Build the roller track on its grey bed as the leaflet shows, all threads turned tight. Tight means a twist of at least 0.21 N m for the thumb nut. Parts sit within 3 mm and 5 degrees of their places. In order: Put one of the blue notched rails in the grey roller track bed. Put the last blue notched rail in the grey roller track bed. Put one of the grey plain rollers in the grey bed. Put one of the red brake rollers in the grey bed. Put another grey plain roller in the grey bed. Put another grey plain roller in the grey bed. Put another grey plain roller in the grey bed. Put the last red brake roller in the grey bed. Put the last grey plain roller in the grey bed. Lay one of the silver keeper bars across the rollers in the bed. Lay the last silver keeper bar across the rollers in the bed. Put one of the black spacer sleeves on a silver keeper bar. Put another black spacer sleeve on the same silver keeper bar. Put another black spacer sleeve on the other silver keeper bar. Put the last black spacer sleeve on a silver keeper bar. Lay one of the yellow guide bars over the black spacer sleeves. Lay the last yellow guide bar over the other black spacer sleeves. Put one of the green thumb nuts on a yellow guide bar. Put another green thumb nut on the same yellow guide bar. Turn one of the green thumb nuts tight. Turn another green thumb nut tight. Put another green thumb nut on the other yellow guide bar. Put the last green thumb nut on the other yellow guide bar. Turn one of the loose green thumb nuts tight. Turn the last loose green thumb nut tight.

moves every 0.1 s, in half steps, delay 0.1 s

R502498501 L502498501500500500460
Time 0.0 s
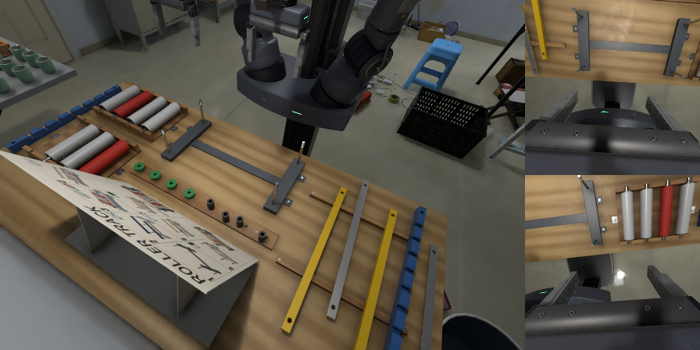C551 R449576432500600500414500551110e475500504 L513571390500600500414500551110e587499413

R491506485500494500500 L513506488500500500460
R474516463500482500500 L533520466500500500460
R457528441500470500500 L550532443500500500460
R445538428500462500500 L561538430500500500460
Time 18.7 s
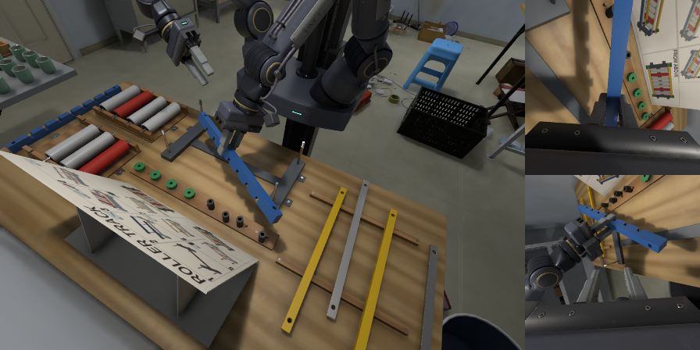C551 R472586399563556446458583536037e457507490 L485614361459587473423452458018e555507408

R502504494490494487500 L534468549490526524500
R504504495488494487500 L532472548491526527500
R505504493488494487500 L523476540494524526500
R506504492490494487500 L518478529494524526500
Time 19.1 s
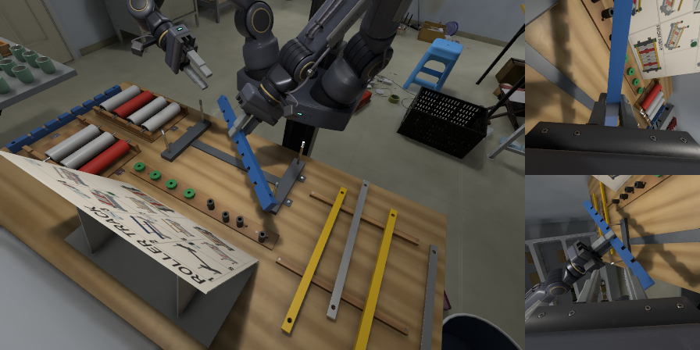C551 R472587398570544445465590527037e450511487 L491607371438576478428435478018e576504402

R506504490492496488500 L512480524495524524500
R509504489490496487500 L509482521496524526500
R511504489490494487500 L508484518497524527500e585568425
R512504487491494485500 L508484518500526526500e593588422
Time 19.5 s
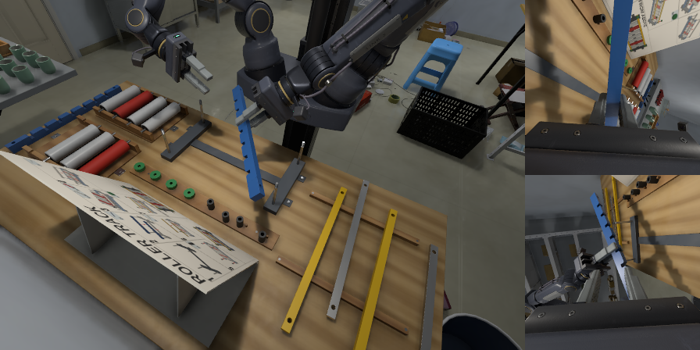C551 R473588395576533445473594520037e444516484 L494604376423562488438422493018e594511389

R515504485491494485500 L506482518502526527500e597612423
R518506483491494485500 L506480518503526529500e604650422
R518506482490494487500 L505480515503524529500e600686431
R520506482492494488500 L504480512503526529500e585716446
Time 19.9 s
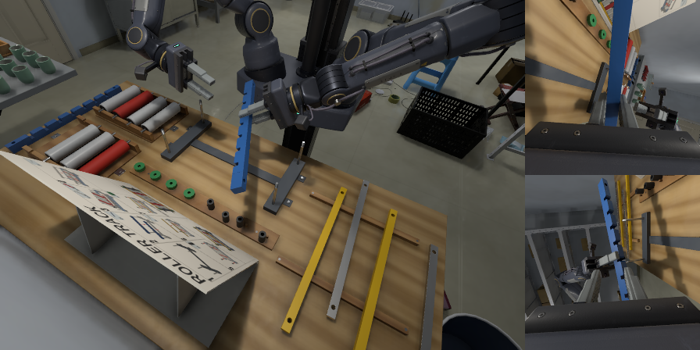C551 R476590392582521446483598512037e437524480 L495601380411546505454411503018e615535372

R520504482492496488500 L504478510504528532500e572750463
R521504481492496488500 L508476506506526533500e550746490
R520506482494496489500 L507478514507526529500e511696511
R518504483494496489500 L504480517508526527500e490664520
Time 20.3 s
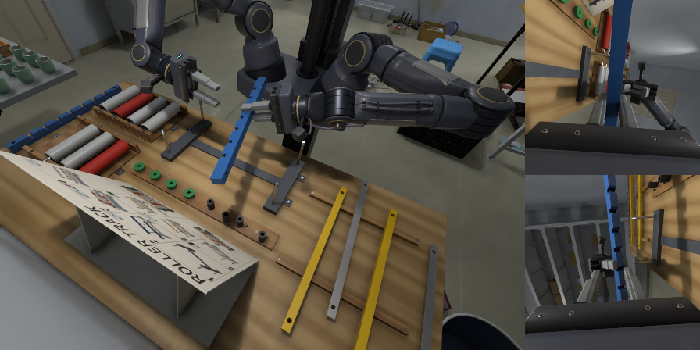C551 R480591387585510449491599505037e432531474 L496597382407526524475403507018e629581365

R517502485495496491500 L505480515510526528500e473638523
R515502489496496494500 L505482513510522524500e469602522
R513502490496498494500 L504486510508518518500e469574517
R507500494 L501490507504512512500e479540509
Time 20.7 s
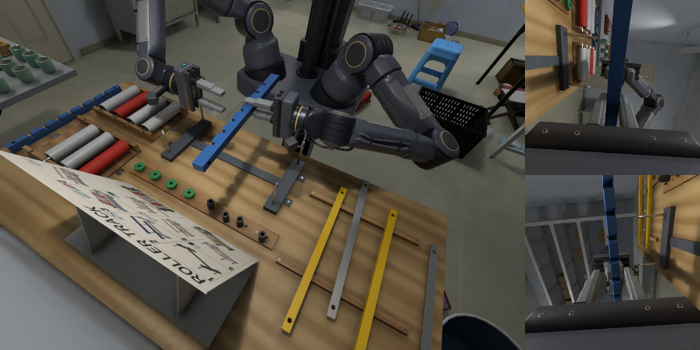C551 R483592384587502451498600501037e430537470 L497594385410506543495400502018e625612370

R505500498 Le490520504
L501496503501500503500
hold
L502498501499500502500
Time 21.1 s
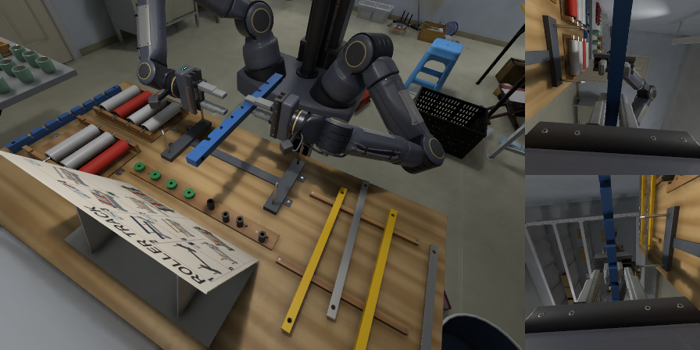C551 R484592383587500451500600500037e429539468 L497593385412500548500400500018e622617371

hold
R504500502
R518500494501498498500
R534500486
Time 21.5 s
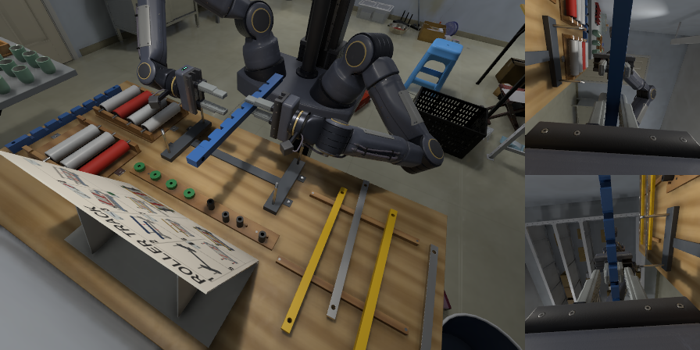C551 R485593383587500451500600500037e429539468 L497593385412500548500400500018e622618371

R538500481
R537498483
R532498485
R529498486
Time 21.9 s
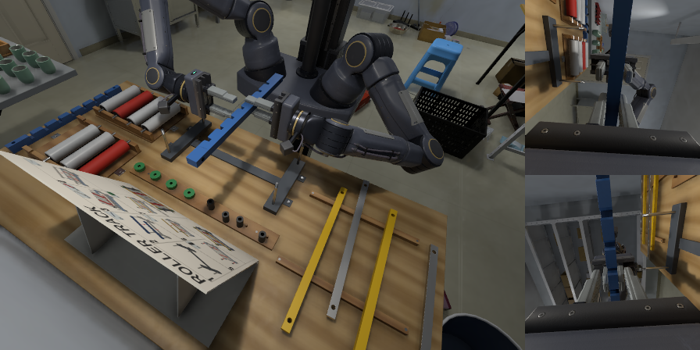C551 R492593379588500452501600501037e430540464 L497593385412500548500400500018e622617371

R529498488
R524500490
R514498497
hold
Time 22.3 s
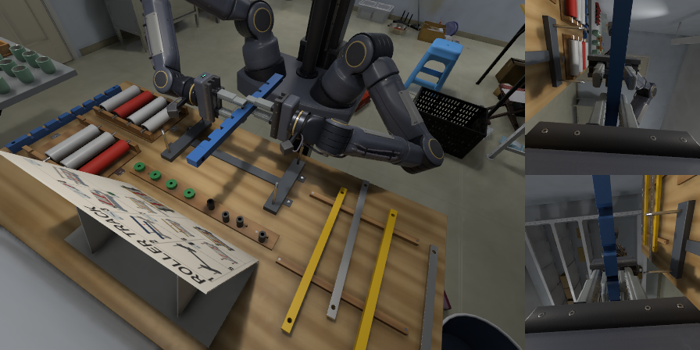C551 R498593376588500452501600501037e430541461 L498593385412500548500400500018e622617371

hold
R499500502500500500463
hold
hold
hold
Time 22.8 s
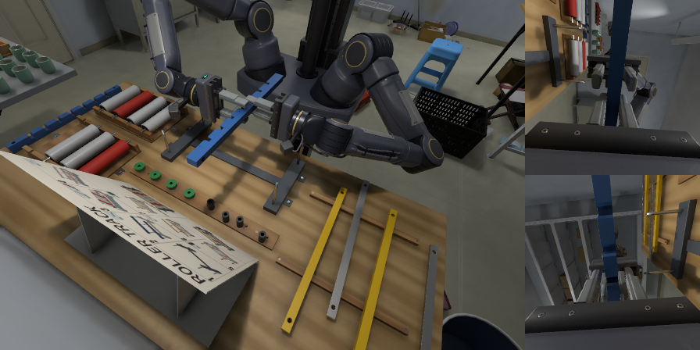C551 R498593375588500452501600501037e430541460 L497593385412500548500400500018e622617371

hold
hold
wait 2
L501498503499502502518
hold
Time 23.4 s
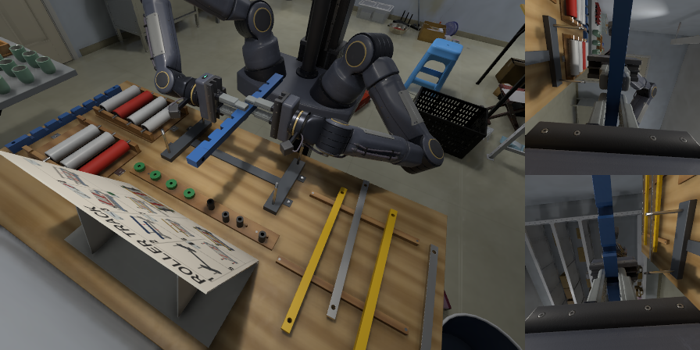C551 R498593375588500452501600501018e430541460 L498593385412500548500400500018e622617371

hold
hold
hold
hold
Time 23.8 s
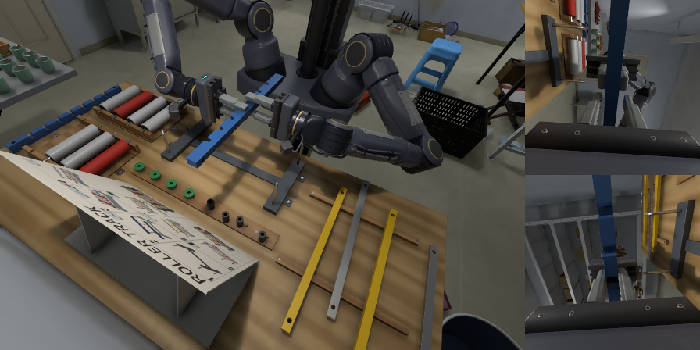C551 R498593376588500452500600501018e430541460 L498593385413499549501400500036e622618371

hold
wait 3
L504498500
L524498490
L543500479499500497500
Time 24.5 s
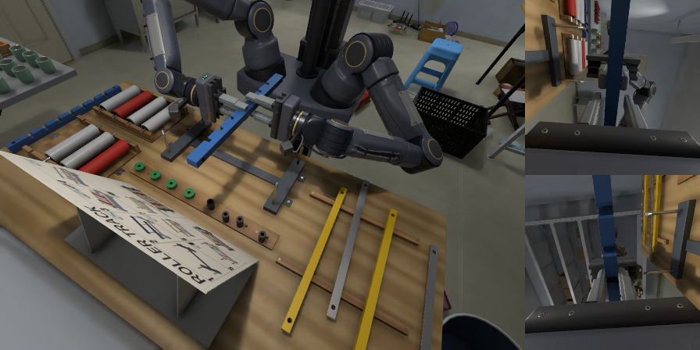C551 R498593375588500452500600501018e430541460 L498593385413499549501400500036e622618371

L555500473497500497500
R500498500501502503500 L560496471495500491500
R496502494504512510500 L564494470489500478500
R492504488508522516500 L567492469481500466500
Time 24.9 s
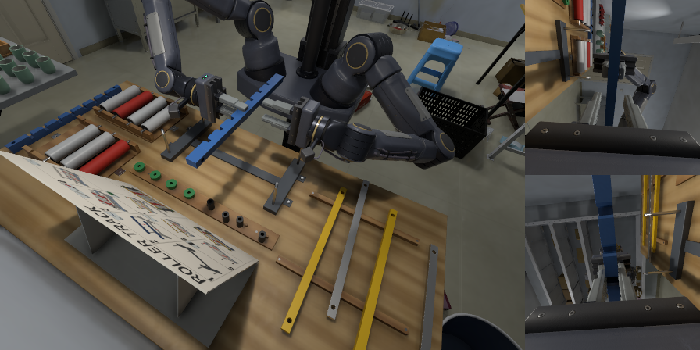C551 R498593375587502451498600502018e431541460 L510593378413505548495400503036e630615375

R489506489513526521500 L562492471477500460500e543384490
R487508488515526521500 L556490473474500457500e529386493
R486510488517526522500 L556490473475500455500
R486510488518526520500 L556490473475500455500
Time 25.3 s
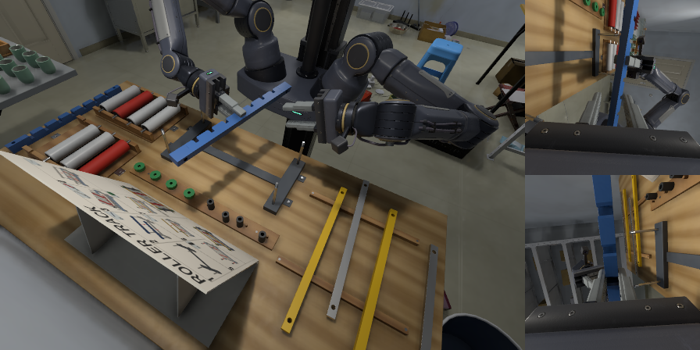C551 R496595372574521436485598514018e434532465 L523591372419539544466408520036e640592374

R487510488520526519500 L556490473477500456500
R487506490521526517500 L558488474477500456500
R487506490519524517500 L559488472476500458500e498406516
R485508489521526517500 L562486471474500457500e491412518
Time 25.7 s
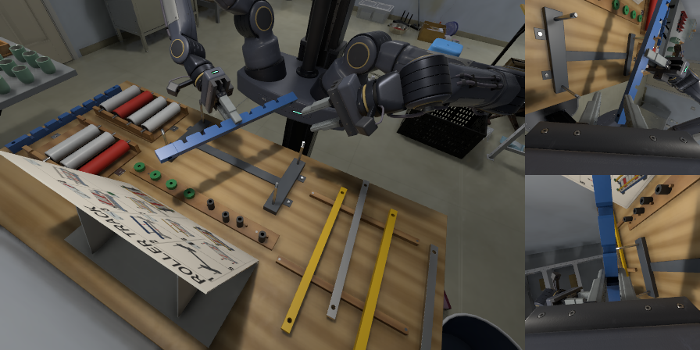C551 R492598369556541428476591533018e440524467 L536589365437570535439428534036e643568375

R486508492522526515500 L561486473475500455500e484416517
R487508495523526514500 L561484473475500455500e482418518
R485510494523524512500 L559484472476500458500e479426519
R488508493524524510500 L559484472477500460500e479436519
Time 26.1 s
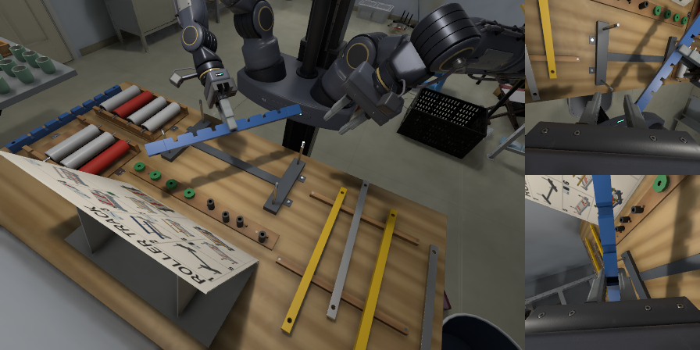C551 R490601367536559427475581553018e448517467 L549586359463591520420458544036e640549380

R487504495522524509500 L556484473479500461500
R489502495520524508500e604460474 L550484478480500464500
R489504495521524507500e610470470 L543486481483500469500
R488508497523524507500e620478465 L534488486487500475500
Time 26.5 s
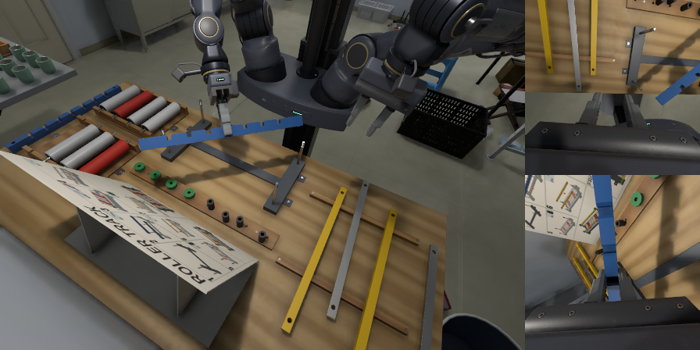C551 R487603365520572434481569570018e470506460 L560583353490599505413489548036e636537384

R488506497526524506500e623488464 L523492492492500484500
R486504497526526504500 L510496498
R486504497526528504500
R488506497525528502500
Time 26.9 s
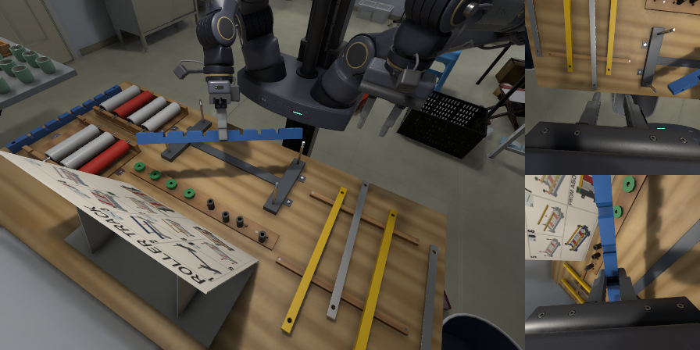C551 R484605364505585447493553585018e496503452 L564582351500600500412500548036e634532386

R488506497525526502500
R488508497526526500500
R490508498527526498500
R491508501526526495500
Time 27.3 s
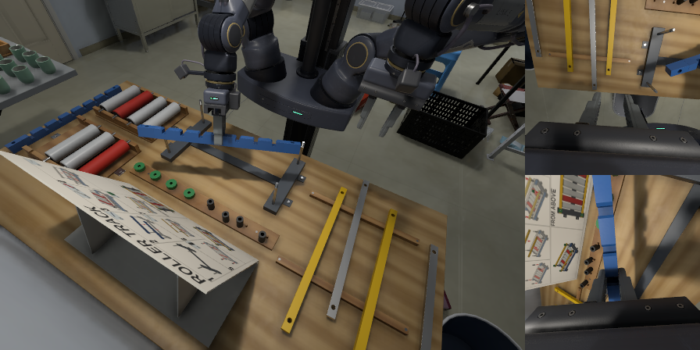C551 R482607363496594465511535593018e513509443 L564582351500600500413500548036e634532386

R491508501526526495500
R490508498525526493500
R493510497525526491500
R494510500524524490500
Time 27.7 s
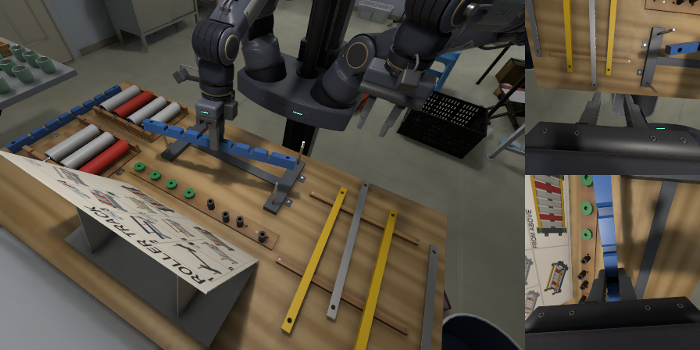C551 R480610362496599486532515594018e518518434 L564582351499600500413499548036e634532386

R496512500518520492500
R497512501513514495500
R499510502508510497500
R499502502503504497500
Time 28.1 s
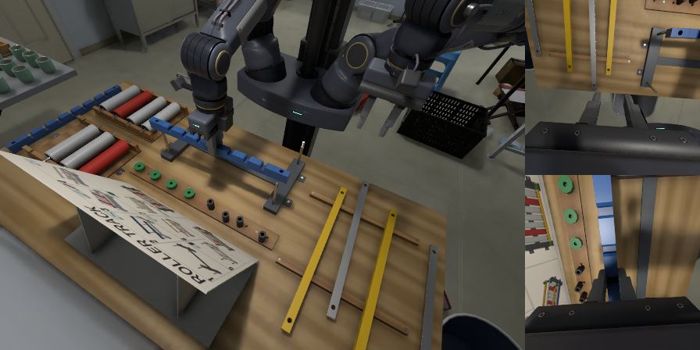C551 R479613361500600499545501589018e516525426 L564582351499600500413499548036e634532386

hold
R498496504
hold
hold
hold
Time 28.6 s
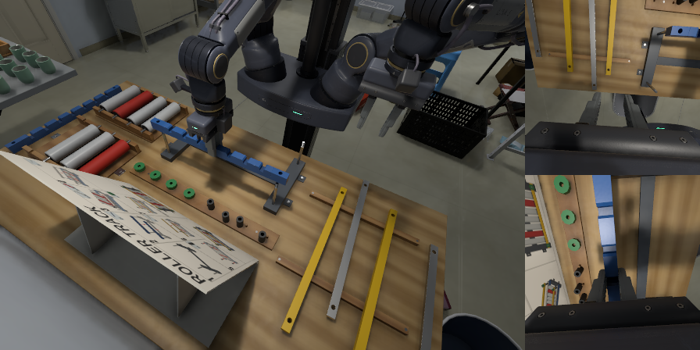C551 R479614361501600500546499589018e515526425 L564582351499600500413499548036e634532386

R499492502 L498498506
hold
hold
L498498504
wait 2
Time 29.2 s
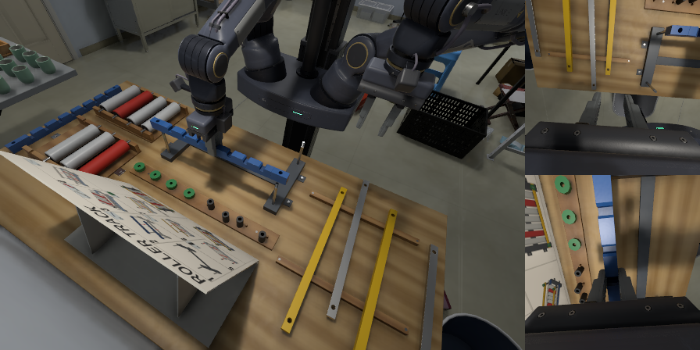C551 R479613361501600500546499589018e515526425 L564582351499600500413499548036e634532386

R498498504500504500500
R497500503498506499500
R498504504
R498506504
R499510502
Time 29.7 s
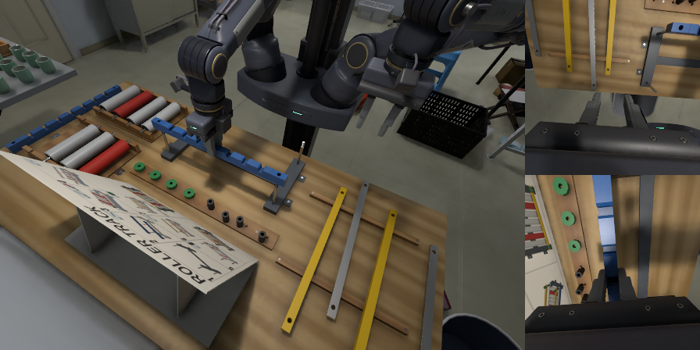C551 R479614361501600499548500588018e515526425 L564582351499600500413499548036e634532386

R499514502
R498516504
R498514504
R501510503
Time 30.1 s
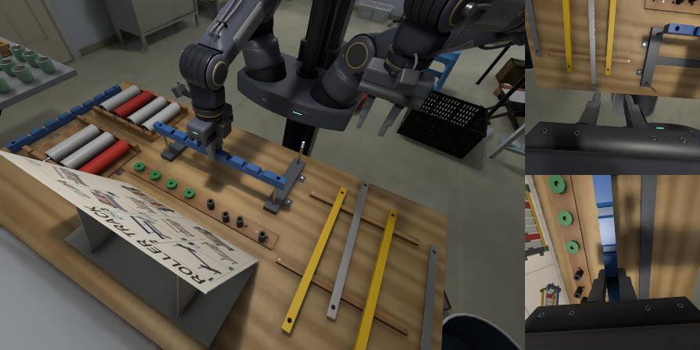C551 R479618361501600499548500588018e515528424 L564582351499600500413499548036e634532386

R501508503
R501504503500500500500
hold
hold
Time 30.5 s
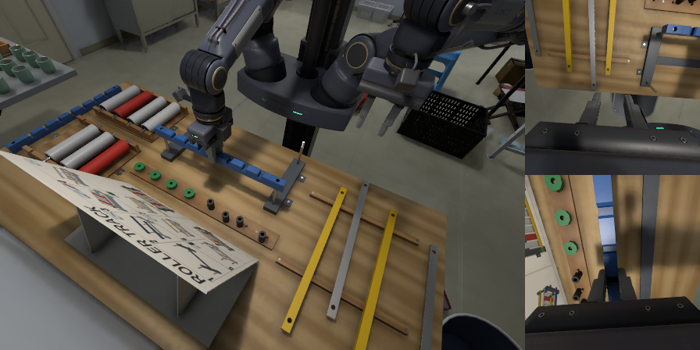C551 R479620361502600499548500588018e514528423 L564582351499600500413499548036e634532386

R498496504
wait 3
R497498503
R497500503
hold
hold
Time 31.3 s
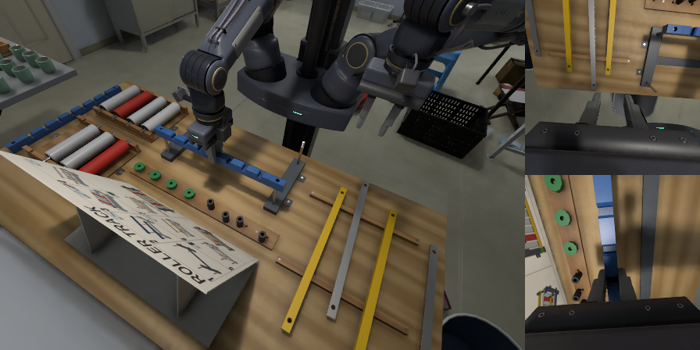C551 R479620361502600499548500588018e514528423 L564582351499600500413499548036e634532386

hold
hold
hold
R498498504
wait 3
R499496502
hold
hold
R502498501
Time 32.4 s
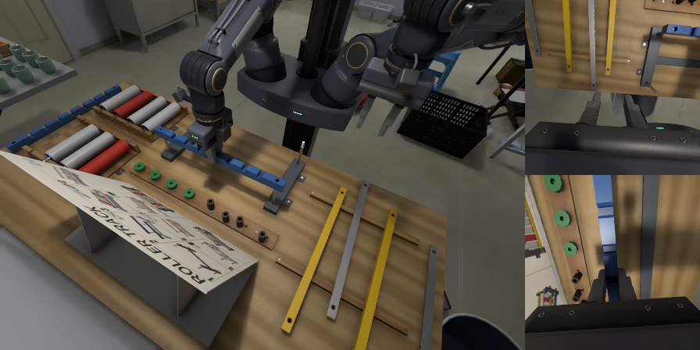C551 R478621361501600500548500588018e514529423 L564582351499600500413499548036e634532386

R501498503
R499498502
hold
hold
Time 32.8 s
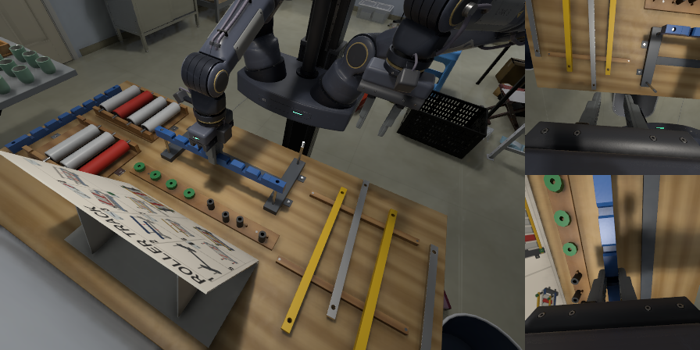C551 R479621361501600500548500588018e515529423 L564582351499600500413499548036e634532386

hold
hold
hold
R501494503
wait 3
R499500502501500503500
R499508502
R499528502e507520488
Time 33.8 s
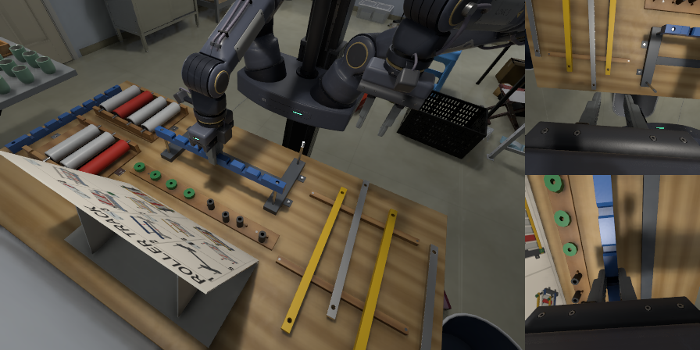C551 R479622361500600500548500588018e515529423 L564582351499600500413499548036e634532386

R499546502500500500500
R498558504
R498556504
R499542502
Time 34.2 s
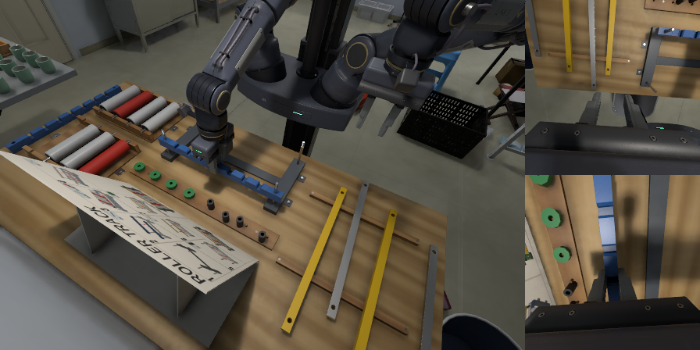C551 R479632361499600501548500588018e516534419 L564582351499600500413499548036e634532386

R501528503
hold
R500500504
hold
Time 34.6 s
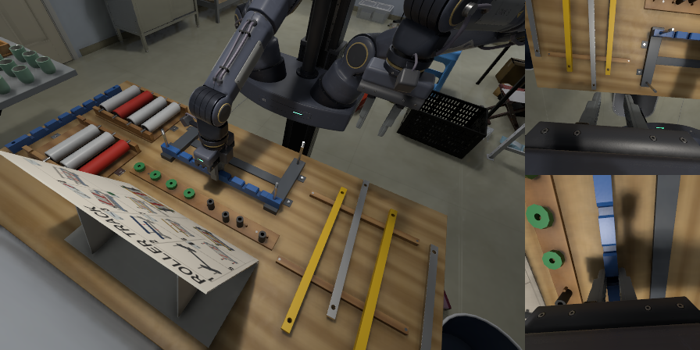C551 R479638361499600501548500588018e515538417 L564582351499600500413499548036e634532386

R499496502
R499496502500500500514
hold
hold
hold
